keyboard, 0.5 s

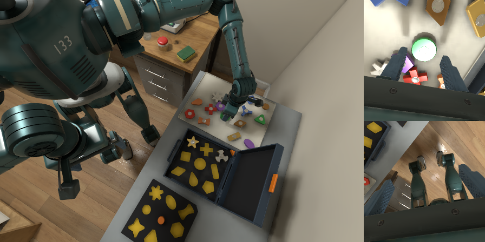R -206 438 77, 0 100 0, -88 0 -47, 110. L 212 680 310, 0 100 0, -45 0 -89, 57. Base. Camera 731, 1 93 37, 100 -1 0

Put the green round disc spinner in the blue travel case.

L> f25
